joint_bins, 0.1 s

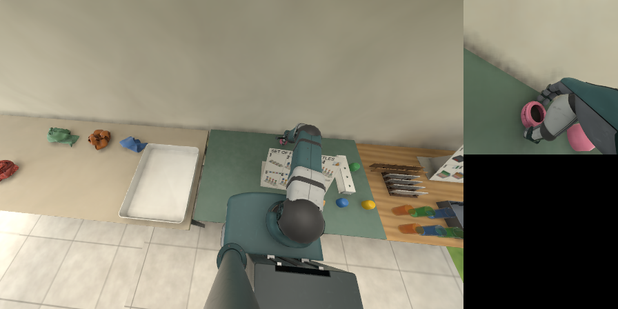R joints 16 95 55 -7 0, 695 -169 23, 0 0 -100, 96 -28 0, 61, tips 15 9 124, 24 85 125, 6 85 125. Torso joints 924. Base. Camera 4 178 1037, 46 4 -88, 9 -100 0

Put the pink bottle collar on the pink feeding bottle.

128 129 127 128 128 136 128 128 128 128 128 128 128 128 128 128 128 128 128
